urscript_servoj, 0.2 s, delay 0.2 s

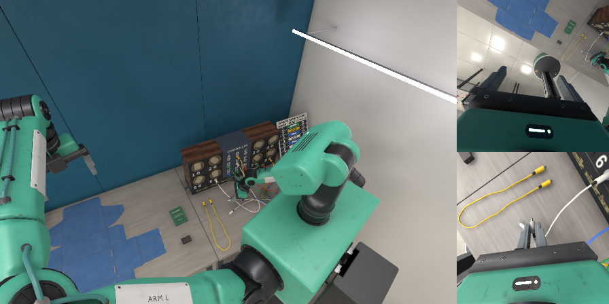R joints 23 45 -56 96 50 -49 -10, 531 -213 88, 29 36 -89, 78 -63 0, 11. L joints -18 137 33 87 134 -98 21, 528 398 780, 0 0 -100, 0 -100 0, 110. Torso joints 867. Base. Camera -34 391 1283, 50 -50 -70, -70 -71 1
servoj([0.4099, 0.7814, -0.9826, 1.6750, 0.8799, -0.8482, -0.1832]) # right
rq_move(229) # right
servoj([-0.3126, 2.3868, 0.5769, 1.5154, 2.3371, -1.7062, 0.3707]) # left
rq_move(0) # left
set_torso([0.867])
set_base([0.000, 0.000, 0.0000])

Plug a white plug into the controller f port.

servoj([0.2494, 0.9516, -0.7978, 1.9577, 0.6633, -0.9479, 0.3489]) # right
rq_move(255) # right
servoj([-0.3139, 2.3875, 0.5771, 1.5141, 2.3370, -1.7059, 0.3701]) # left
set_base([0.000, 0.000, 0.0002])
